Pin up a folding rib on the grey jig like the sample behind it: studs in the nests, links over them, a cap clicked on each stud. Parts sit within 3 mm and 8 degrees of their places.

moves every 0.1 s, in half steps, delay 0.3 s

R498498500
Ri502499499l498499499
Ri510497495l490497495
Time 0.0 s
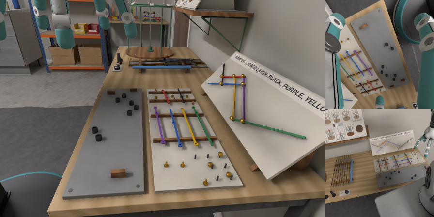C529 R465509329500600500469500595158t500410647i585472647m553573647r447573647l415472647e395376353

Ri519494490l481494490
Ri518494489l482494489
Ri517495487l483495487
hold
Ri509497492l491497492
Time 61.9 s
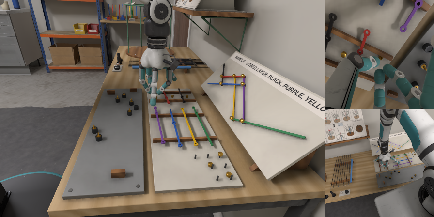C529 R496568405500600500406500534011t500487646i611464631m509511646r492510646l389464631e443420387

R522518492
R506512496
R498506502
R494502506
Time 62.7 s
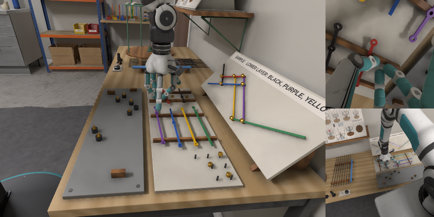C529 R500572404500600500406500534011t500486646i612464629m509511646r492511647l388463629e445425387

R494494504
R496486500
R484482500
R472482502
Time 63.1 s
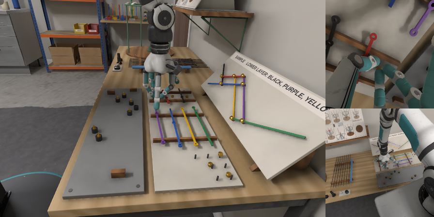C529 R498572406500600500406500534011t500486646i612464629m508511646r492511647l388463629e445424388

R478486502
R492490500
hold
hold
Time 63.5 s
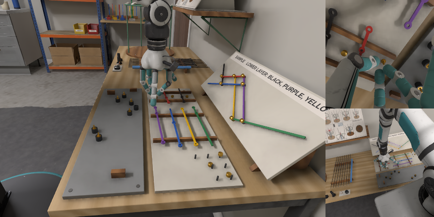C529 R495569407500600500406500534011t500486646i612464629m508511646r492511647l388463629e443421389

R498510498
R496520498
R496522498
R498518498
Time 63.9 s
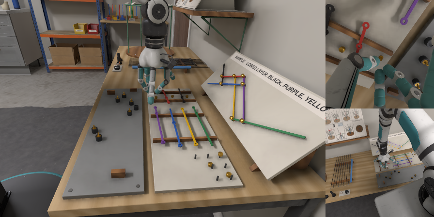C529 R494568407500600500406500534011t500486646i612464629m508511646r492511647l388463629e442420389

R498514498
R500508498
hold
hold
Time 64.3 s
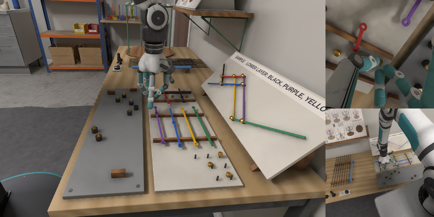C529 R494573407500600500406500534011t500486646i612464629m508511646r492511647l388463629e444423389

Rt500501500m500499500r501499500
Rt500503500m499498500
Rt500503498i499500501m498497498r502497498l501500501
Rt500501500i501500500m499499500r501499500l499500500
hold
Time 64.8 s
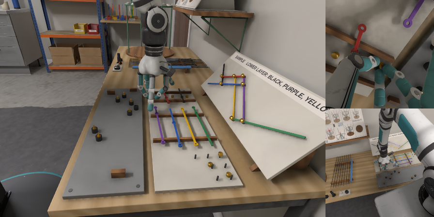C529 R494574407500600500406500534010t500487646i612464629m508511646r492511647l388463629e444424389

Rt500503499i498501501m498498499r503498499l501501501
Rt500500501i500500499m499499500r501499500l500501500
Rt500501500i502499498r501499499l499500499
Rt500504498i502499498m497497498r503496498l499499499
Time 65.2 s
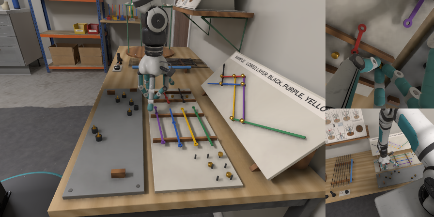C529 R494574407500600500406500534008t500489646i612464630m507510647r493509647l388463630e444424389

Rt500499500i503499497m499500500r501500500l497499497
Rt500503498m497498498r503498498l498499498
Rt500506497i499500501m496495497r504496497l502500501
Rt500509495i496501503m495493495r505493495l505502505
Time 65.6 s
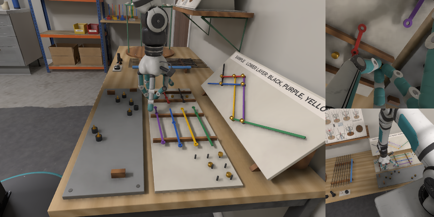C529 R494574407500600500406500534002t500492645i610464632m506508646r494507646l390464632e444424389

Ri494502505l507502506
Ri494502505l506502504
Rt500505497i494502505m497496497r503497497l505502504
R498490500t500503499m498497498r502499499l504501503
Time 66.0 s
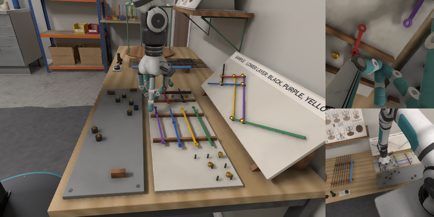C529 R494574407500600500406500534000t500493645i607465635m505507645r495506645l394466635e444424389

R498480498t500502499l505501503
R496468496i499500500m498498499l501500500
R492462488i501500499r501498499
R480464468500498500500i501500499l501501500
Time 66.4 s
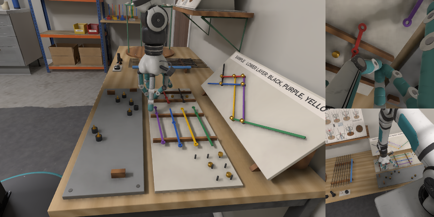C529 R494573407500600500406500534001t500492645i601467639m505507645r495506645l399467639e444424389

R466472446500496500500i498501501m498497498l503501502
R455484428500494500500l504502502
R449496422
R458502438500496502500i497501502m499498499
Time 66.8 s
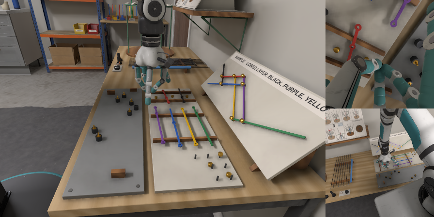C529 R491566403500600500405500533001t500492645i600467639m505508646r495507645l402468640e441417387

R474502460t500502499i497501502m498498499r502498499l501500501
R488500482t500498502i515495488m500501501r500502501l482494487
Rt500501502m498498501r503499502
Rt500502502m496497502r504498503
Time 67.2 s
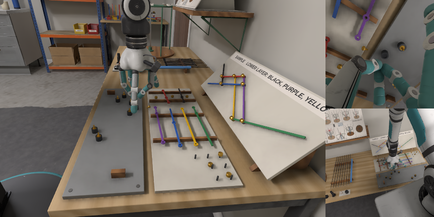C529 R482565389500600500404500530000t500493645i597469641m506507645r494506645l405470642e439411379

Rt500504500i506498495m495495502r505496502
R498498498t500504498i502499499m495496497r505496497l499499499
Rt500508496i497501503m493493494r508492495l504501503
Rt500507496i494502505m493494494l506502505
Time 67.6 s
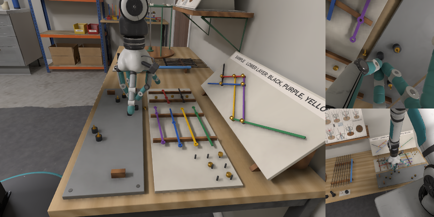C529 R481565387500600500404500529001t500493647i611464630m507507649r494506650l388464630e439410378

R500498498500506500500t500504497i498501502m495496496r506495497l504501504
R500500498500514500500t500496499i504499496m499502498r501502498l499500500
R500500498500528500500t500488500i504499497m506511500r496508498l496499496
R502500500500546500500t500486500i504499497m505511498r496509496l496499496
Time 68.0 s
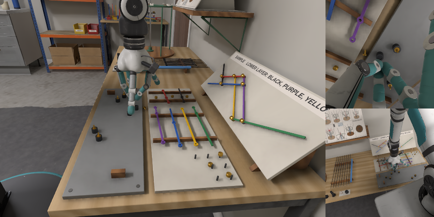C529 R481565387500600500405500530000t500495647i607465635m506506649r494505650l392465633e439410378

R504500500500560500500i504499496m504508499r494511499
R504502498500568500500i503499497r496507500l498499498
R504502498500570498500i504499496r498504500
R504502498500570498500i504498496
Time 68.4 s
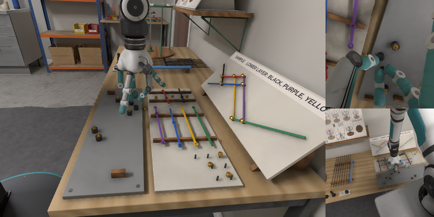C529 R481565387499600500416500554016t500482646i610465632m510514647r491511646l391465633e439410378

R502500500500570500500l496499496
R502500498500572500500
R504502498500572500500
R504502498500570500500l498499498
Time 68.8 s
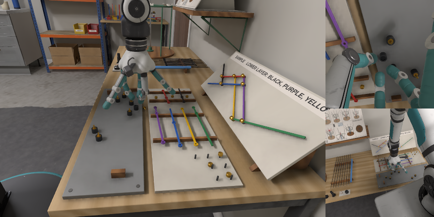C529 R483566387500600500455500589024t500480646i611464631m512516647r489516646l391465633e440411378

R504500500500570500500
R504500500500570500500i501500499
R504502498500572500500l496499496
R504502498500572500500
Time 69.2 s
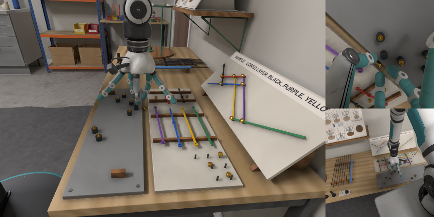C529 R483567387500600500507500600024t500480646i612463630m512516647r489516646l391465633e441412378

R502502498500570500500
R502502498500570498500i502499498l498499498
R504502498500570498500
R504500500500570500500
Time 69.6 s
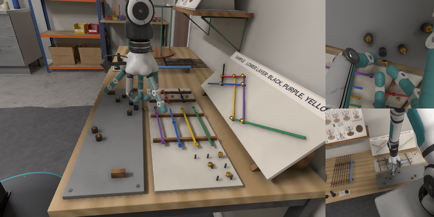C529 R485567387500600500557500582024t500480646i611464631m512516647r489516646l391465632e441413378

R504500500500572500500i501500499l496499496
R504500498500572500500
R504502498502570500500
R504502498502570500500l498499498
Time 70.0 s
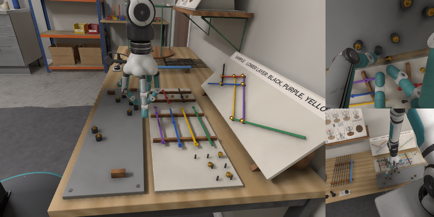C529 R486568387500600500591500541024t500480646i613463629m512516647r489516646l391464633e442414378

R504502498500572500500
R502502498500572500500
R502502498500570500500l496499496
R504500498500570498500i502499498
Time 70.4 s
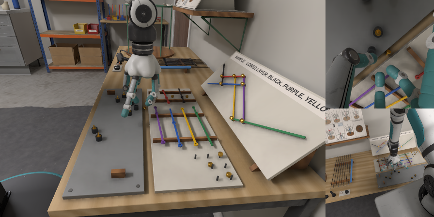C529 R487569387500600500599500489024t500480646i611464631m512516647r489516646l391465633e442415378

R504500500500570498500
R504500500500570500500
R504502498500568500500
R502502498500564500500
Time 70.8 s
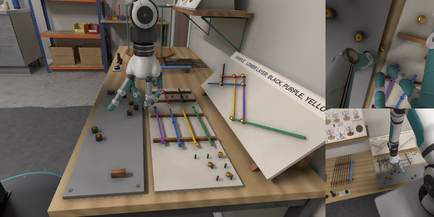C529 R488569387500600500580500439024t500480646i612464630m512516647r489516646l391464632e443416378

R502500498500550500500
R502498498500532500500
R500498498500518500500
hold
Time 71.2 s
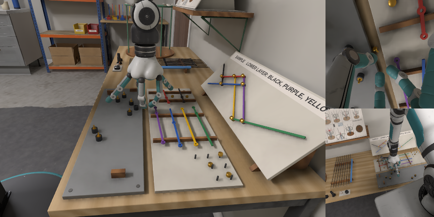C529 R489570387500600500541500409024t500480646i613463629m512516647r489516646l391465632e443416378

hold
R498500500
R498508500
R500516500
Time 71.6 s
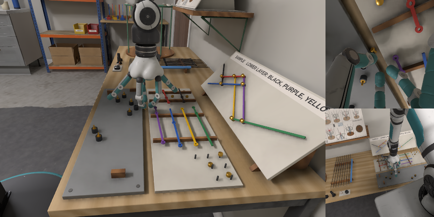C529 R489570387500600500531500405024t500480646i613463629m512516647r489516646l391465632e443417378

R500518500
R498514500
R498508498
R498504498
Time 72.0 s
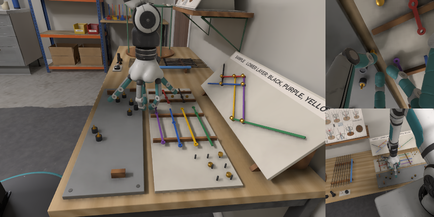C529 R489573387500600500531500405024t500480646i613463629m512516647r489516646l391465632e444418378

R498504498
hold
R498502502
R496502504t500500501
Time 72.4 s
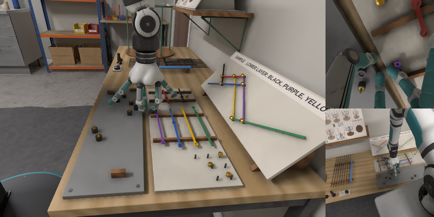C529 R489574388500600500531500405024t500480646i613463629m511516647r489516646l391465632e445420379

R494502504t500500501m501500500
R494502504t500500501
R494502506
R494504506m501500500
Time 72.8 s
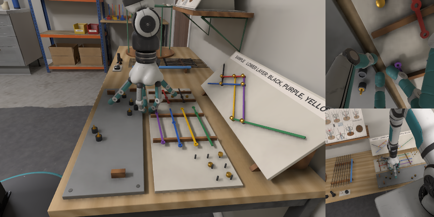C529 R489575388500600500531500405023t500481646i613463629m511516647r489516646l391465632e445420379

R494504506t500498501r498499501
R492504506t500498501
R492504504r497499501
R492504502m502500500
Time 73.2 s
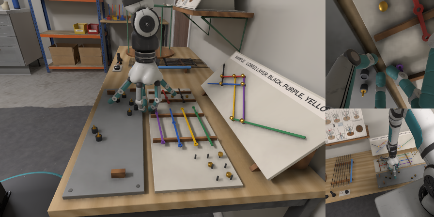C529 R489575389500600500531500405023t500481647i613463629m511516646r490517646l391465632e445420380

R494500502m502500501r495498501
R494494502t500500499
R494484500r494498501
R494476500m499500500r494498500
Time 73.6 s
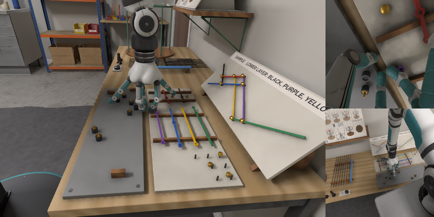C529 R488575390501600500531499405024t500480647i613463629m512516646r491517646l391465632e445420380

R496476506r499500500
R492484512t500501500m498498499r504499499
R490494514t500504500m496495500r506497500
R492498514t500504500
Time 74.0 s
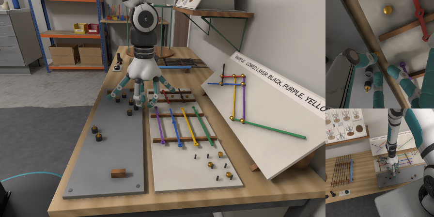C529 R487571391500600500531500405025t500480646i613463629m513517647r485515647l391465632e443418380

R494498510t500505500
Rt500503499m498497498r502497498l497499497
Rt500509495i497501502m495493495r506493495l499500499
Rt500501500i500501500m499499500r501499500l497499497
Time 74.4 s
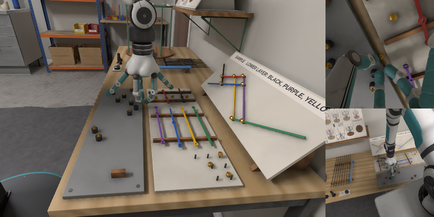C529 R486570394500600500531500405016t500483646i613463629m509513647r491512647l391465632e442416382

Rt500503499i499500501m498497499r502498499l498499498
R500494498t500506497i499500501m495495497r504495497l501500500
R500490498t500498502i504499496m501502501r499502501l496499496
R498484498502498500500t500495503i503499497
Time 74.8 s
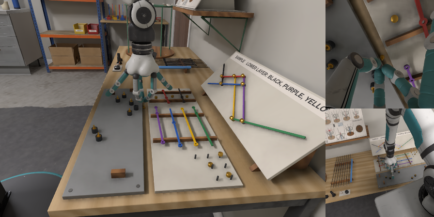C529 R486570394500600500531500405007t500489645i609465632m508509645r493509645l391465633e442416383

R498482498500494500500i503499497
R500482498500480500500i504499497
R500486498500464500500
R500494496500448500500i502499498
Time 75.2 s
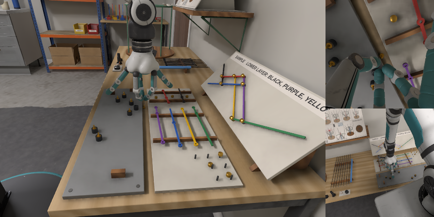C529 R486568394500600500532500405009t500487646i610464632m508510646r492510646l392465634e441415382

R500506496500436500500l498499498
R502514496500436500500
R502516496500442500500
R500514496500456500500
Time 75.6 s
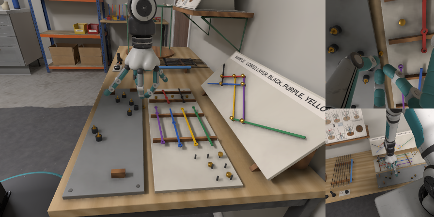C529 R486566394500600500560500420011t500486646i613463629m508511646r492511646l392465633e440413382

R498512498500472500500
Rl495498495
hold
R500498498l497499498
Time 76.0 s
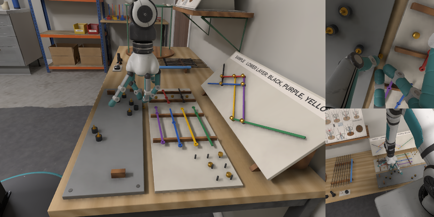C529 R486570393500600500585500448011t500486646i613463629m508511646r492511646l392465634e442416382

Rl497499498
R500500498l497499497
R500510500
R500520502502498500500
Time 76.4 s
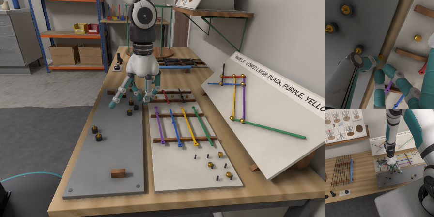C529 R486570393500600500587500450011t500486646i613463629m508511646r492511646l390464632e442416382

R498522500l497499497
R500518498
R500512498
R500512498t500500501m499499500r501499500l499500499
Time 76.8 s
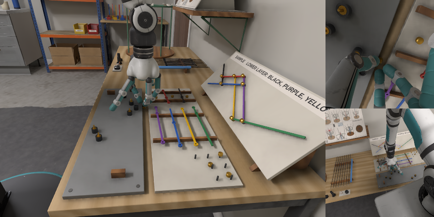C529 R486573394500600500587500451011t500486646i613463629m508511646r492511646l389464631e443418382

R500512498t500503501m497497500r502497500l499500499
hold
Rt500499500m499499499r501499499
Rt500501499i498501502m497496497r504496497l499500499
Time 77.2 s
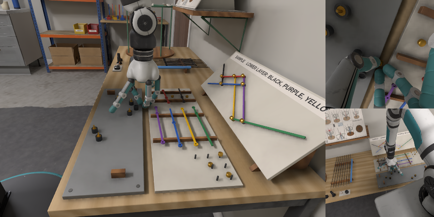C529 R486574394499600501587501451009t500488645i613463629m508510647r492510646l389464631e444420382

Rt500505497i495502505m494493495r506493495l503501502
Rt500507497i493502506m494492495r507493495l506502505
Ri493502506m494494496r506494496l506502505
Rt500499502i494502505m497499499r502499499
